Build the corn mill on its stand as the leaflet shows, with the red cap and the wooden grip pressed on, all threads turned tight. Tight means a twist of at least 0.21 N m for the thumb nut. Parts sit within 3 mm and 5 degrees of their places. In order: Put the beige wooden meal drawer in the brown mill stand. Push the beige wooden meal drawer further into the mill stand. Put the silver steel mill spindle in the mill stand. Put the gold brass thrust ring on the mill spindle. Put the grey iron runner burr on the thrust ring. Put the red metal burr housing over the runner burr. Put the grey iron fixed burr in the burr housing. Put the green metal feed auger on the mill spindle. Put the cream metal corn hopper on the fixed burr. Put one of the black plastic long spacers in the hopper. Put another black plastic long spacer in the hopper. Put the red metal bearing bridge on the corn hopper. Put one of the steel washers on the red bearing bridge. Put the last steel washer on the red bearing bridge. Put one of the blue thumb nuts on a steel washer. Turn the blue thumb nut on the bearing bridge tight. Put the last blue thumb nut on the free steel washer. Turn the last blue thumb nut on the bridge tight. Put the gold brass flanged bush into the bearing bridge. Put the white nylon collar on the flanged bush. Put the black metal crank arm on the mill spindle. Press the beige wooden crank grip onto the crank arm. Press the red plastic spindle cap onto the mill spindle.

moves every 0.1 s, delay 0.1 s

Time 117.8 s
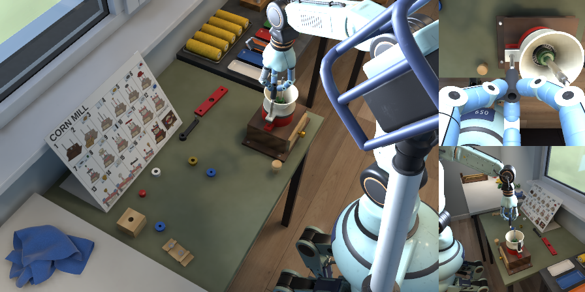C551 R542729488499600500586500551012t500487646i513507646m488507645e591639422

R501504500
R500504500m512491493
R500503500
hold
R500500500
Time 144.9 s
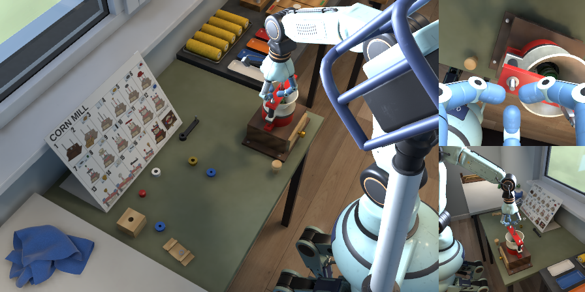C551 R542739489500600500564500577016t500484632i514508633m486508632e588640425

Rt500462517i535520517m465520517
Rt500446513i549529513m451528513
Rt500451503i544526503m456526503
Rt500468497m473516497
Rt500486497
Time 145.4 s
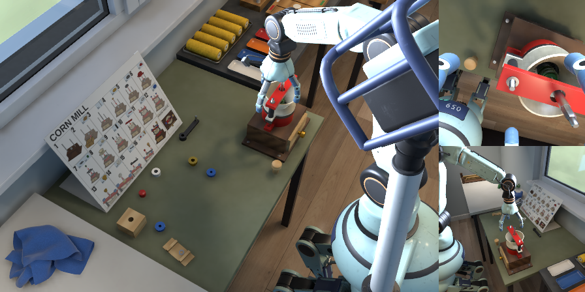C551 R542739489500600500564500577132t500426649i564537649m436537649e588640425

hold
hold
R499487500t500513500i489494500m510494500
R497476496500499500500
R487483481500497500500i490494500m510494500
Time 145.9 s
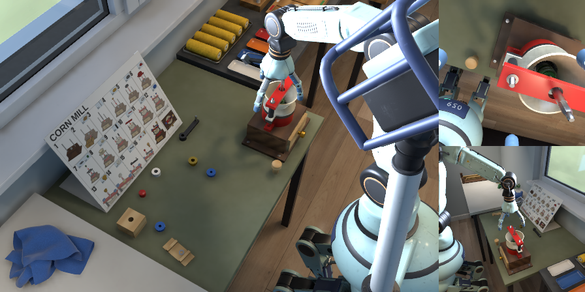C551 R542735488500600500564500577135t500424648i565538647m435538647e589640424

R475499465500494500500t500507499i491494499m509495499
R470512457500492499500t500506500i490494500m509495500
R468521454499492500500t500505500i490494500m510495500
R468525455499491500500t500506500i489494500m510494500
R469525455499489500500t500507500i489494500m510494500
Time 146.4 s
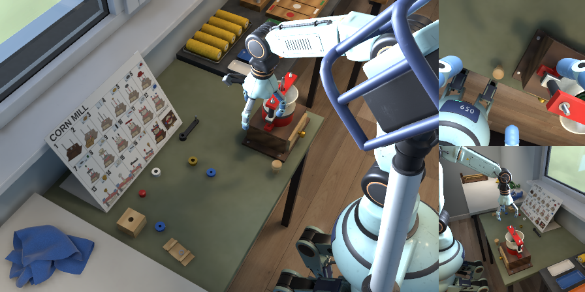C551 R528739468501600500554499584105t500436647i550529647m449530647e590639420

R468525454499488501500t500508500i490494500m510494500
R469524455499489501500t500508500i489494500m510494500
R468525454500488501500t500509500i490494500m510494500
R468526454499487501500t500509500i490494500m510494500
R469525455499488500500t500509500i490494500m511494500
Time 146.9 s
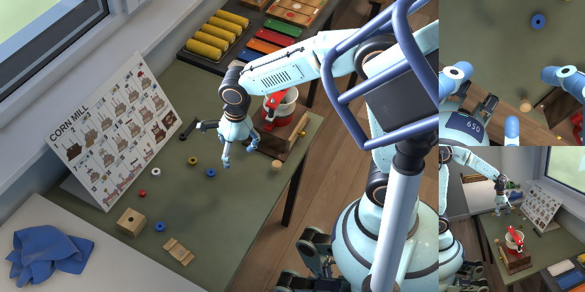C551 R511752443501600501533499594074t500448647i535520647m463521647e581642421

R469524455499488500500t500511500i490494500m511494500
R468525455499488501500t500512500i489494500m511494500
R468525454499488501500t500512500i489494500m511494500
R468525454499488501500t500513500i489494500m511494500
R468525454499489501500t500513500i490494500m511494500
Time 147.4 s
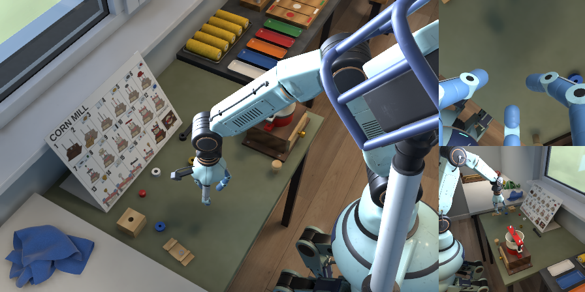C551 R494765418501600501511499599040t500465647i521512647m479512647e564649418

R468525455499490501500t500513500i495497500m505497500
R468526455499491501500t500513500i496498500m505497500
R472525460499493500500t500502499i497498499m504498499
R477523467499494500500t500504497i492495496m508495496
R484520478500496501500t500502499i498499499m502499499
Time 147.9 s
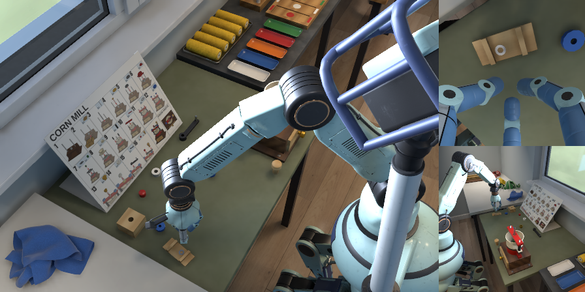C551 R478779395502600500495500600016t500480647i512507647m488507647e545662409

R492517488500498501500t500507499i496498498m504497498
R497510495499499501500t500506499i497498498m504498498
Ri496498498
Rt500498501i502501501m497501501
Rt500500501i499500500m501500500
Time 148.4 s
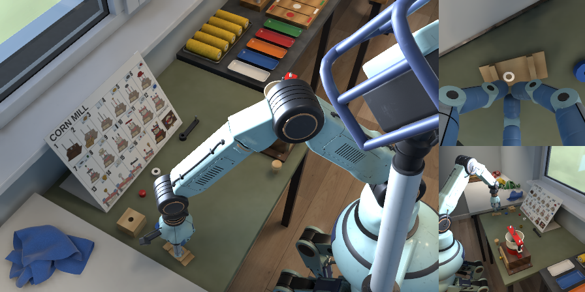C551 R475784390501600500492500600003t500487644i507504644m493504644e539667405

R500502501t500497502i503502502m497502502
R500507501t500502499i498499499m502499499
R500513500t500500501i504502502m496502502
R500516500
R500516500
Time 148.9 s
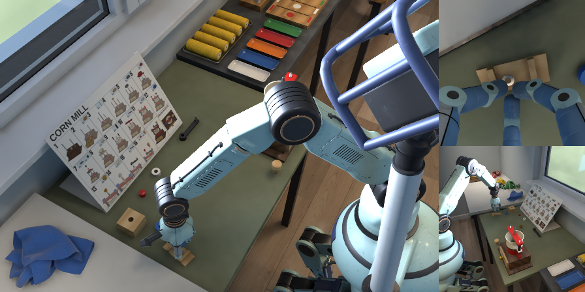C551 R475788390501600500492500600007t500486646i509505645m491505645e538669405

R500512500
R500508500
R500505500
hold
hold
